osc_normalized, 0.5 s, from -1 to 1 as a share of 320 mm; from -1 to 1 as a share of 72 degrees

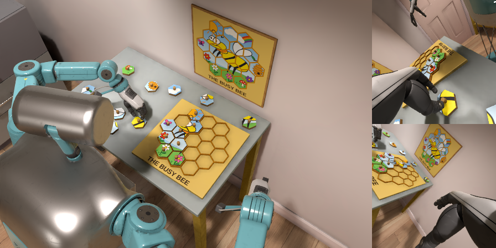R 379 -403 192, 0 0 -100, 97 26 0, 96, tips 15 -12 123, 21 106 124, 4 106 125. L 482 189 55, 0 0 -100, -17 99 0, 12, tips 15 -28 124, 15 -66 126, 6 -43 74. Base. Camera -13 -525 1104, 44 40 -80, 62 -78 -5

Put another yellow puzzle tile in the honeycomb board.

[0.000, 0.000, 0.000, 0.000, 0.000, 0.000, -1.00, 0.000, 0.000, 0.000, 0.000, 0.000, 0.000, 0.000, 0.000, 0.000, 0.001, -0.001, -0.031, 0.000, 0.000, 0.000, 0.78, 0.000, -0.005, 0.000, 0.000, 0.004, 0.000, 0.000, 0.000, 0.000, 0.000, 0.000, 0.000]
